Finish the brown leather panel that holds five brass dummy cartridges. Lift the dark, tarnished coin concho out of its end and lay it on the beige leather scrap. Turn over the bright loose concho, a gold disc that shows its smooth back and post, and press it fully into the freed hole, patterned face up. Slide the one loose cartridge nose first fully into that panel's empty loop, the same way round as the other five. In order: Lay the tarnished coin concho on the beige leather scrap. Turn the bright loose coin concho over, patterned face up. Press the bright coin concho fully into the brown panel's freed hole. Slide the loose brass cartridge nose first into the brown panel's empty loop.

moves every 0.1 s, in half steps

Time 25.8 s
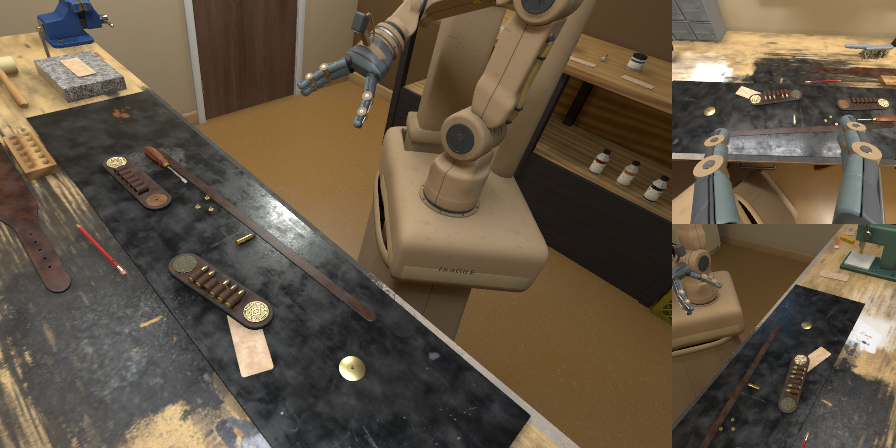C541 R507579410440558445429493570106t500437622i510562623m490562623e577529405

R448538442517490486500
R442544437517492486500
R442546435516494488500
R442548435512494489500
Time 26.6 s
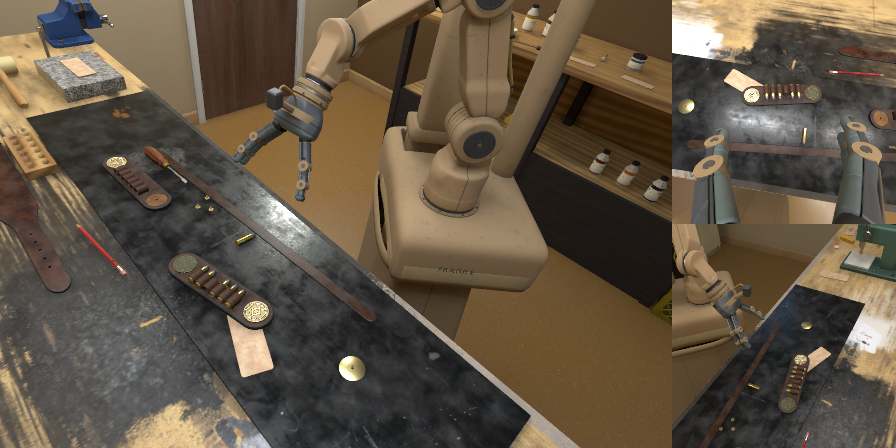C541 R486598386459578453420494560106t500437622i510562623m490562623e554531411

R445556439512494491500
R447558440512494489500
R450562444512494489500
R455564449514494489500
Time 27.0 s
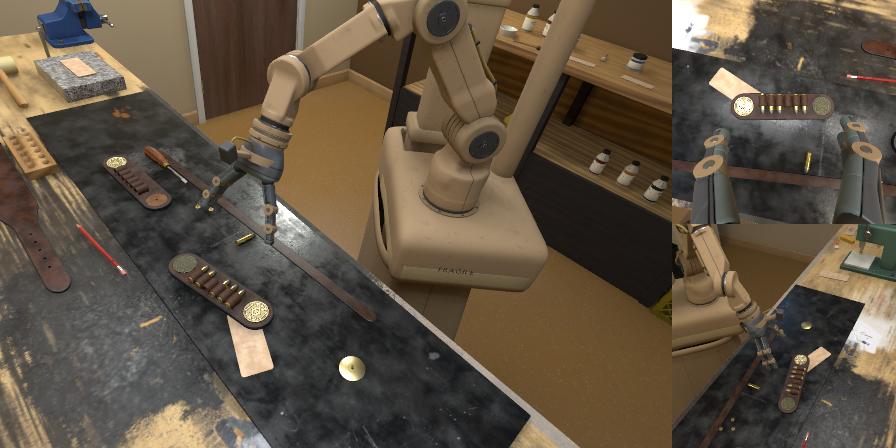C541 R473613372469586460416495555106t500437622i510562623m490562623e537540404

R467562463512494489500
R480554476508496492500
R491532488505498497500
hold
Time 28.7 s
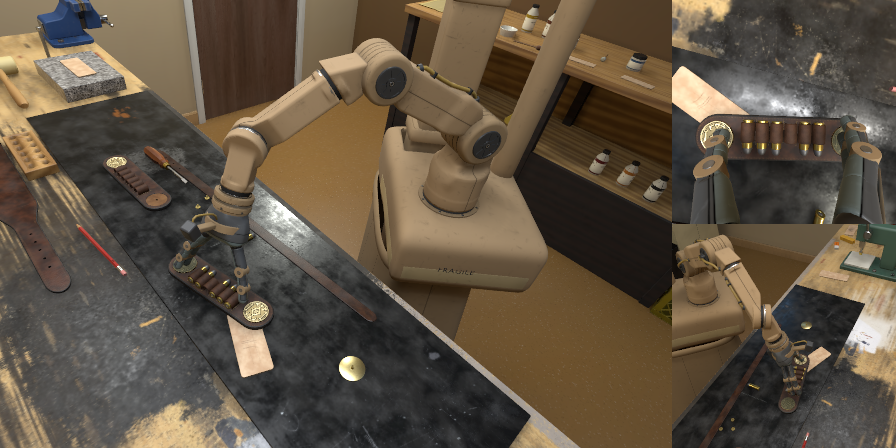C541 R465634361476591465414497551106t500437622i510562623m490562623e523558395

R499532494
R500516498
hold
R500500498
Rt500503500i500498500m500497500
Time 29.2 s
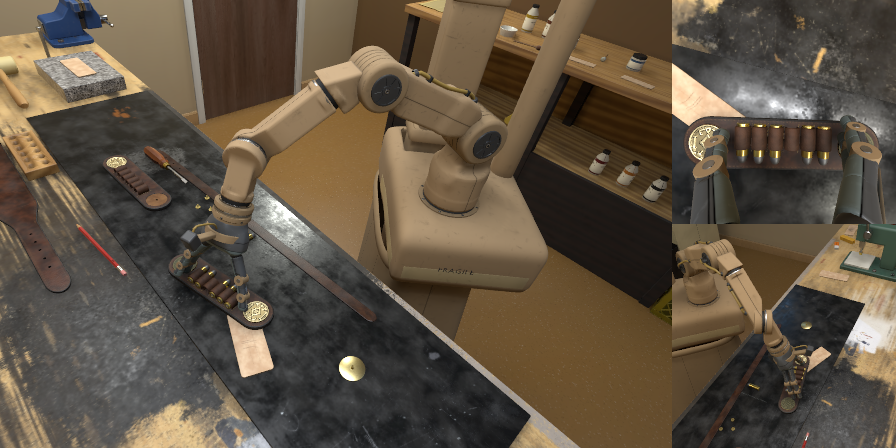C541 R465638360476591465414497551106t500436622i510562623m490562623e522560394

Rt500509500i500492500m500492500
Rt500508501i500497500m500497500
Rt500507502i500496501m500496501
Rt500511503i500493502m500493502
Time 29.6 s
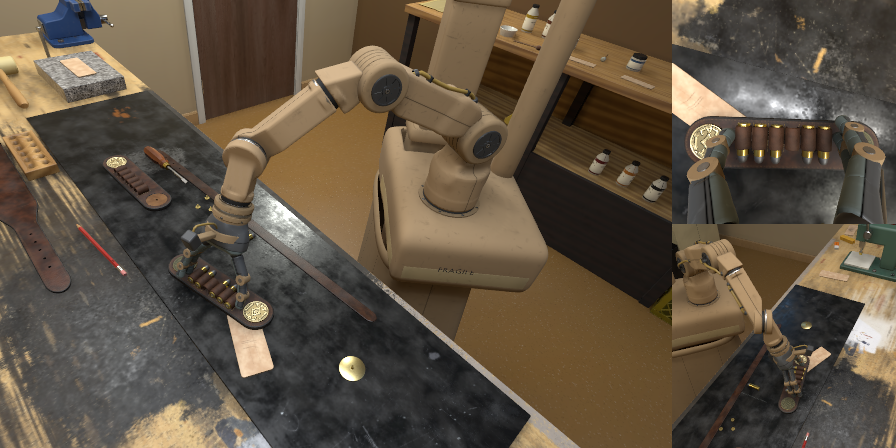C541 R465638360476591465414497551101t500442622i510557624m490558624e522560394

Rt500515503i500488502m500488502
Rm500489502
Rt500513502i500493501m500488502
Rt500513501i500496500m500487502
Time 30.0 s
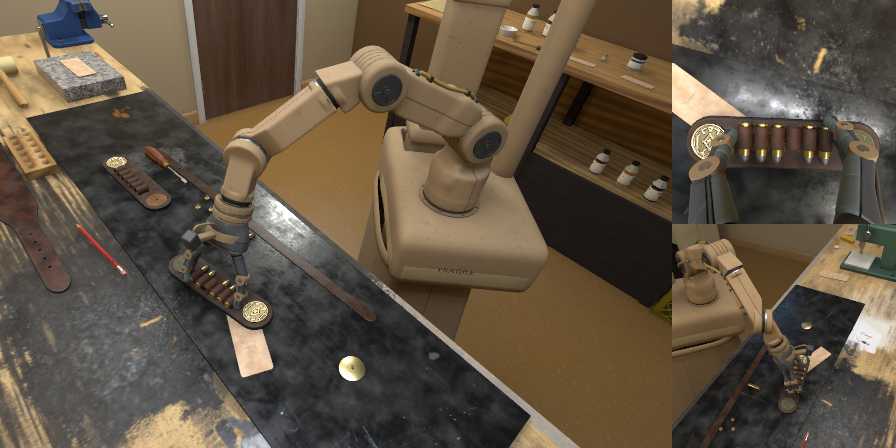C541 R465638360476591465414497551091t500446624i510546626m490556624e522560394

Rt500513501i500496500m500486502
Rt500513501m500485502
Rt500514501i500497500m500484502
Rt500515501i500497500m500483502
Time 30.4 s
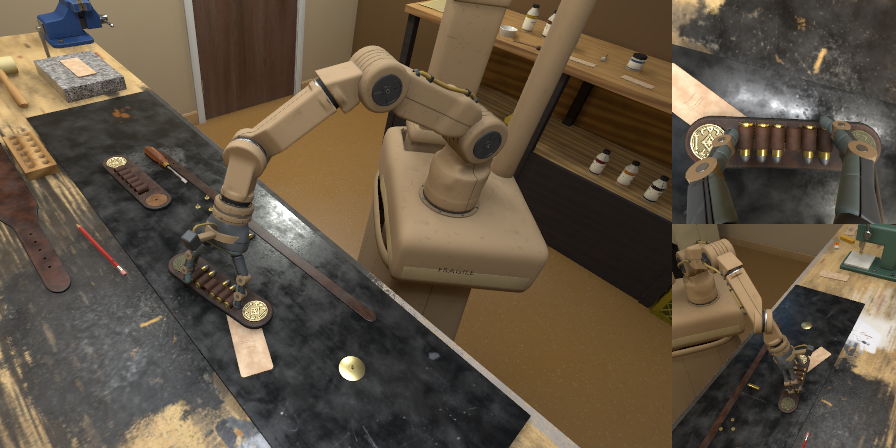C541 R465638360476591465414497551088t500447623i510542626m490556623e522560394

R506502499
R516502500t500512501i500500499m500486502
R531504501t500508501i500503499m500487502
R545502500t500503500i500506499m500488502
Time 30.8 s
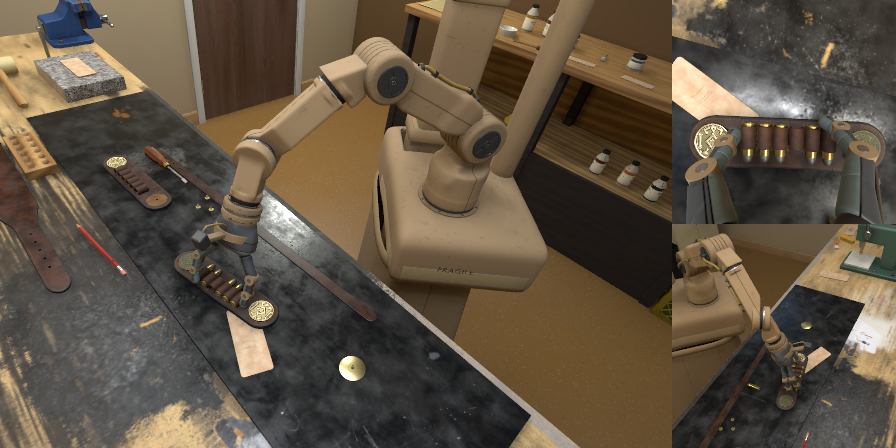C541 R469638360476591465414497551087t500450623i510542625m490559622e524557394

R553502500t500501500i500507499m500489502
R559502499t500501500i500506499m500490502
R555502500t500501500i500505499m500491502
R548500501t500501500m500492502
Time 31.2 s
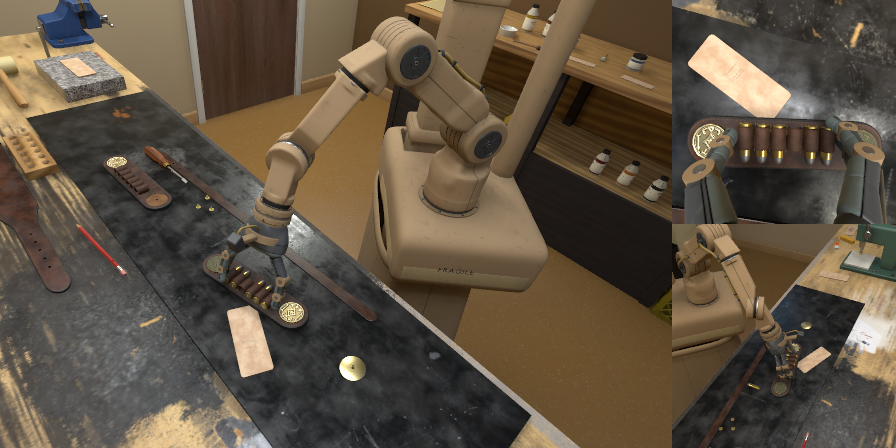C541 R480638361476590465414496551093t500446622i510548624m490558622e529550394

R539500499i500503500
R530500497i500501500
R516500498t500501500m500498500
R506500501t500501500i500499500m500501499
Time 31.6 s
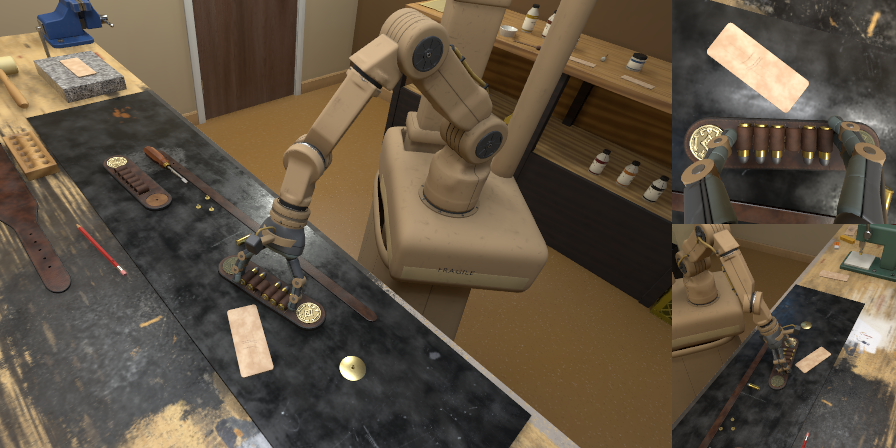C541 R486638361476591465414497551095t500445622i510550624m490557622e532547394

Rt500499500i500499500m500503499
Rt500499500i500501500m500503500
Rt500498500i500503500m500503500
Rt500496500i500505500m500504500
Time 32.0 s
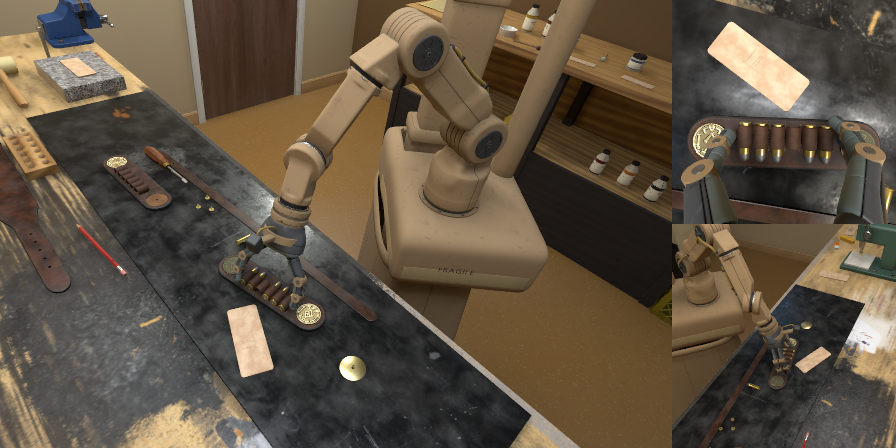C541 R486638361476591465414497551099t500443622i510552624m490561622e532547394

Rt500495501i500507500m500502501
Ri500506499m500499501
Rt500499500i500504499
Rm500497501
Rt500501500i500502500
Ri500501500
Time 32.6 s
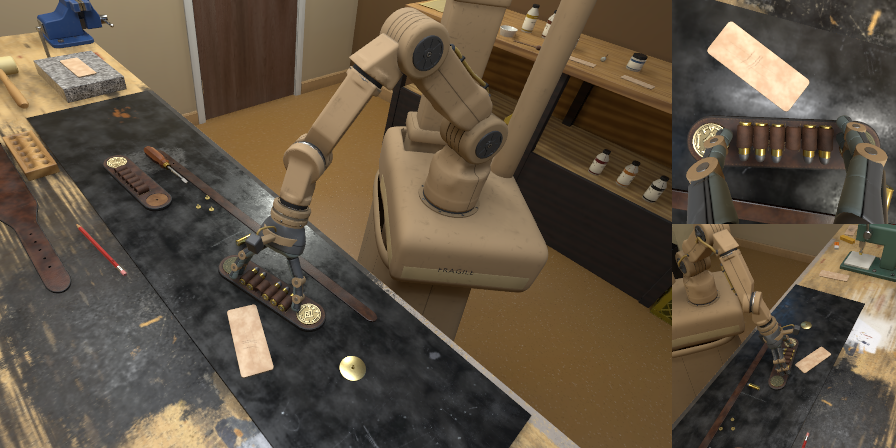C541 R486638361476591465414497551106t500439622i510560623m490560623e532547394

hold
hold
R494476501
R489456507500498500500t500503500i500497500m500497500
R486460511506488499500t500509500i500491500m500491500
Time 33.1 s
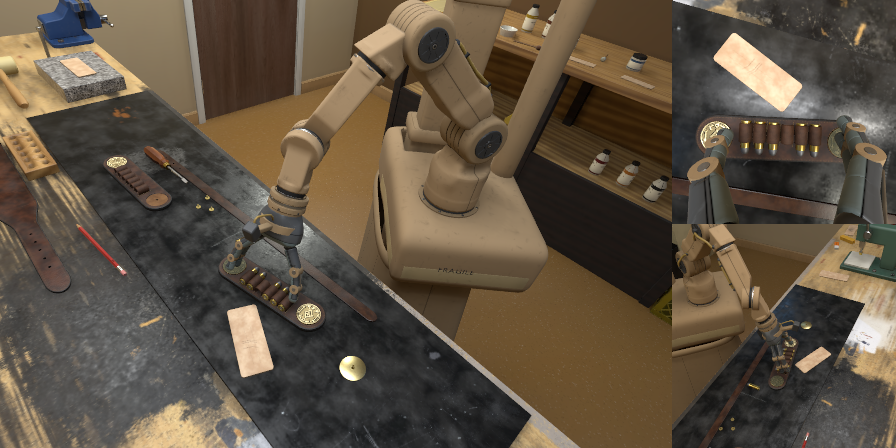C541 R485632362477591465413497549103t500441622i510558623m490558623e534545396

R482474512512476499500t500512500i500488500m500488500
R480484513514470499500t500510500i500488500m500488500
R481490515516468498500t500507500i500489497m500488497
R479496517516466498500t500505500i500488493m500488493
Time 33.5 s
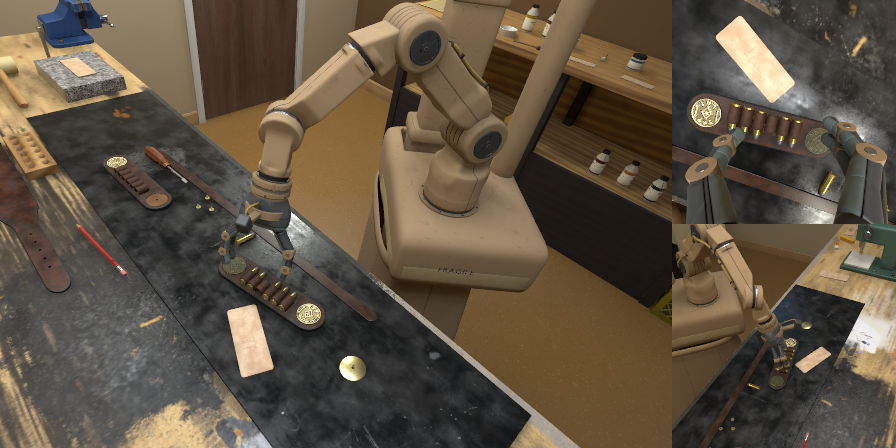C541 R481628366485595471404493527076t500453623i510543622m490543622e532546397

R479500517516468498500t500505499i500487488m500487488
R479502517516468498500t500506496i500488488m500488488
R479506515516468498500t500507493i500496494m500496494
R479510515516468498500t500509489i500497496m500497496
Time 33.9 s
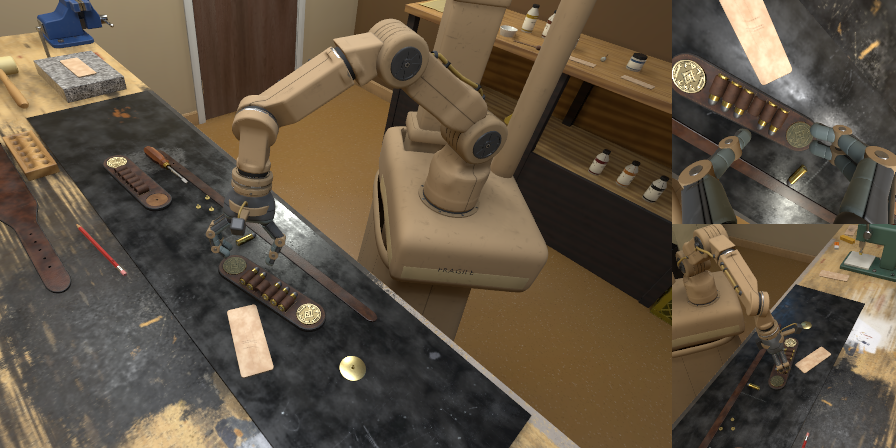C541 R477629369492597479400493505056t500460619i510530611m490530610e527551396

R479510515516468498500t500511489
R480512513516468498500t500507498i500499499m500499499
R484516512516468498500t500497503m500499500
R486518509516468498500t500498499
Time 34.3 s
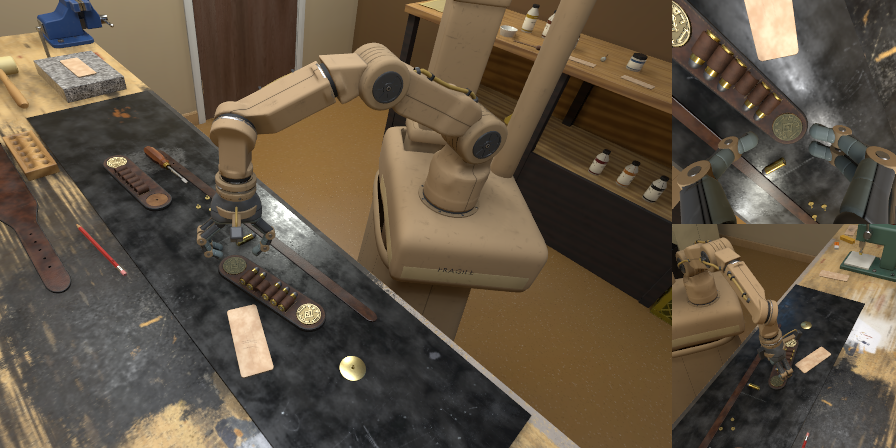C541 R472632373498600491403496477048t500467614i510529609m490529609e523559395

R487518507514468499500t500501495
R491520504512472499500t500504495i500499500
R495520503512476499500t500502500i500497499m500498499
R498514500t500504501i500495499m500495499
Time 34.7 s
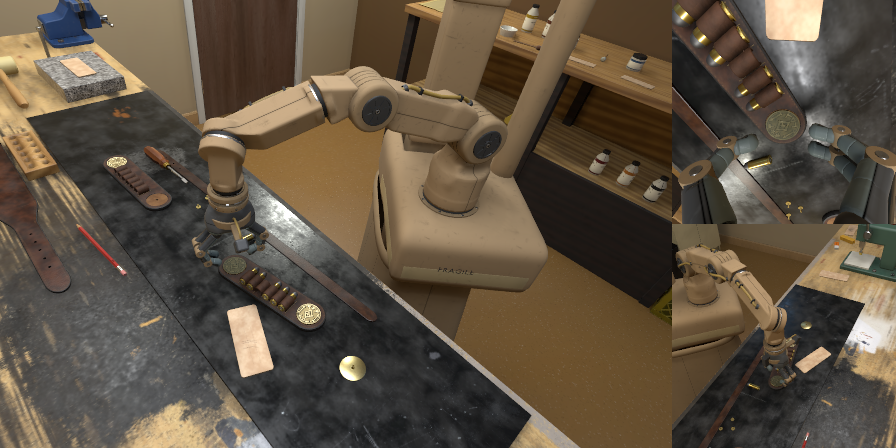C541 R471637375500600500409500458045t500469610i510528609m490528609e520567392

R500504498502496500500t500499500i500499500m500499500
Rt500502498i500499500m500498500
Rt500500498i500503500m500503500
R500504500
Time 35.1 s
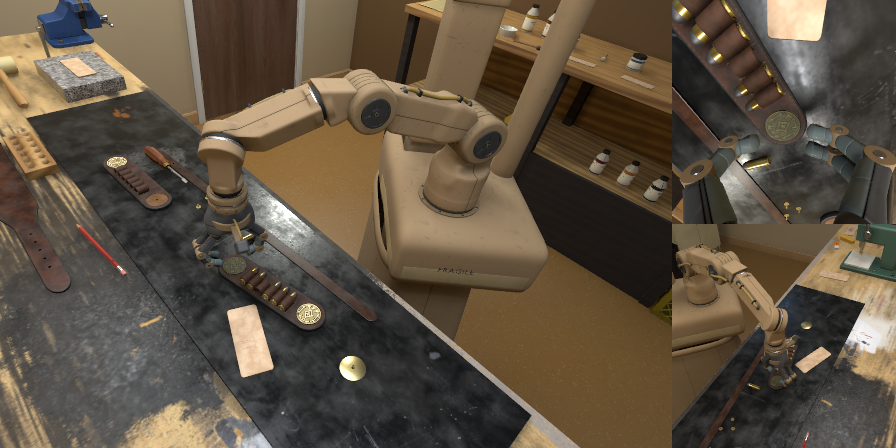C541 R471637375500600500410500457042t500471608i510527609m490527609e519568392

R500514502i500502500
R499524504m500501500
R499524502
R500518500
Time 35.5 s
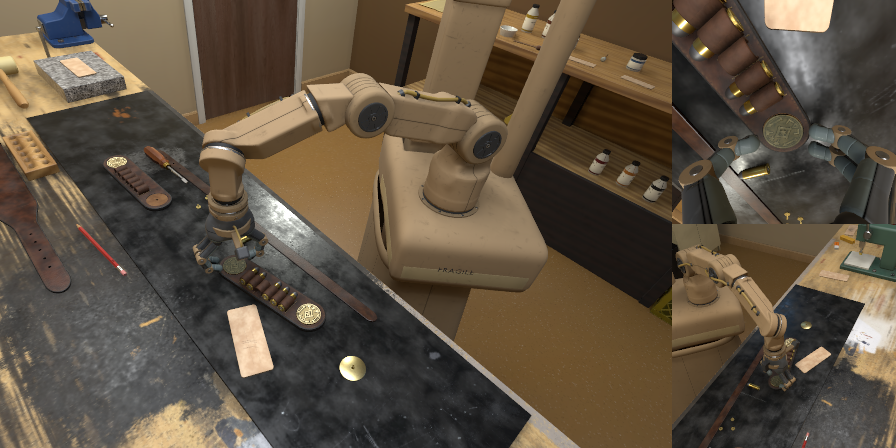C541 R471641376500600500410500457044t500471608i510528609m490529609e519570392

R500514500
R500512498
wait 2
Rt500500501i500501501m500501501
Rt500503501i500498501m500498501
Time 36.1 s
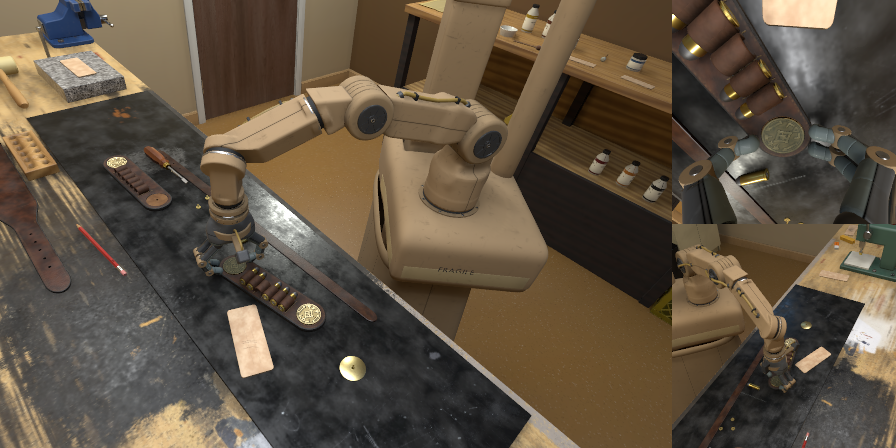C541 R470643376500600500410500457044t500470608i510528608m490528608e519571392

Rt500506501i500496501m500496501
hold
Rt500504500i500495500m500495500
Rt500501500i500495500m500495500
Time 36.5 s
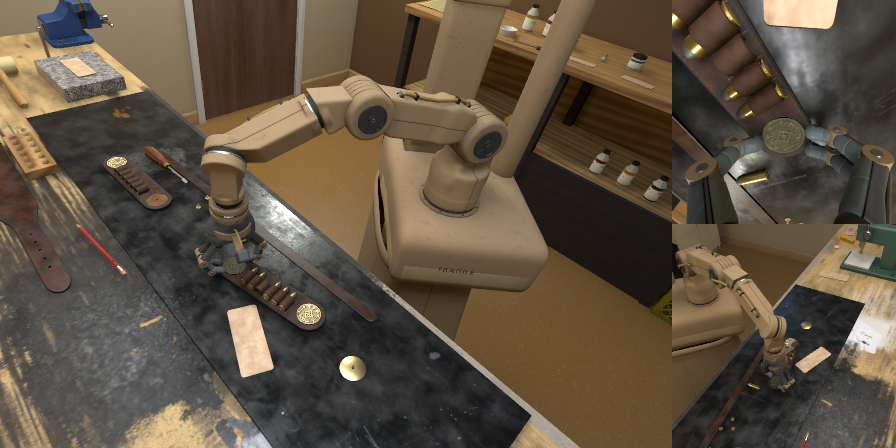C541 R471643376500600500410500457036t500475608i510525609m490525609e519571392

R500504498t500497500i500495500m500495500
Ri500495500m500495500
Rt500499500i500500501m500501500
Rt500503499i500499500m500501500
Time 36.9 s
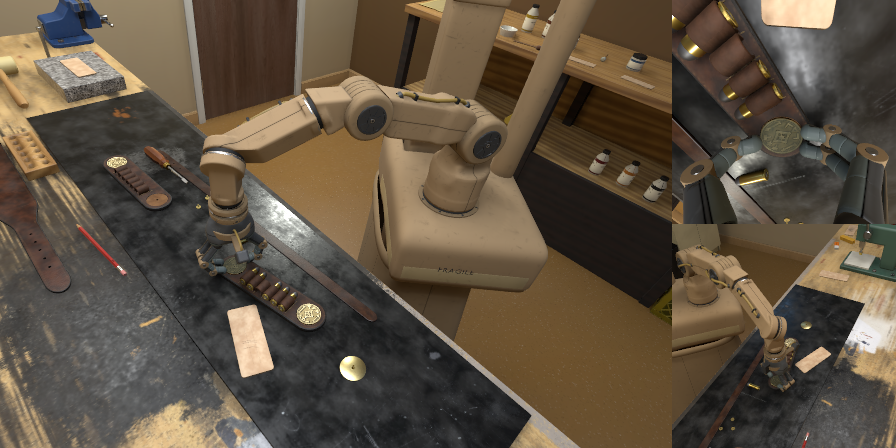C541 R470643376500600500410500457034t500473608i510521609m490520609e519571392

Rt500505499m500501500
Rm500499500
R500496498t500505499i500496499m500497499
R500488498
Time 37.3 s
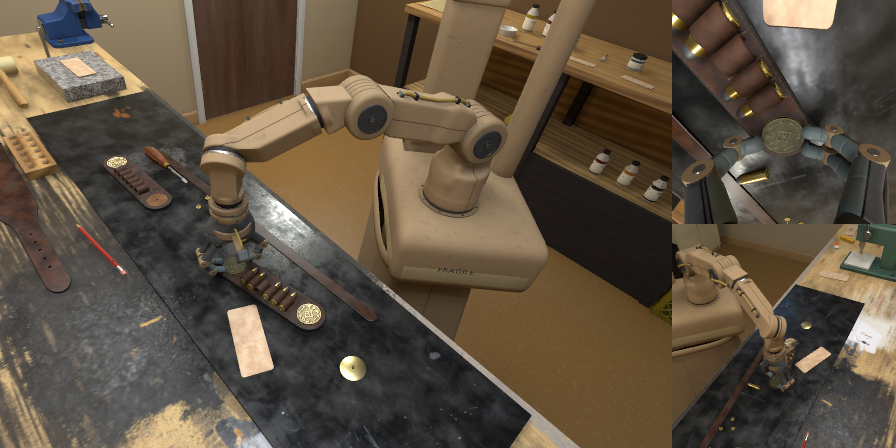C541 R470642376500600500410500457033t500475608i510523609m490522609e519571392

R500482498m500496499
R502480500
R502476500
R500472498
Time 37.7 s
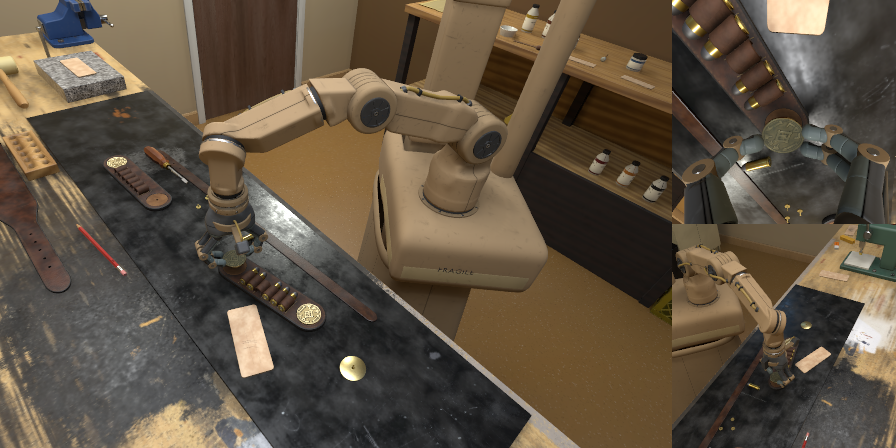C541 R471638376500600500410500457033t500475608i510522609m490521609e519568393

R500470498
R500472498
R501484498
R502496500
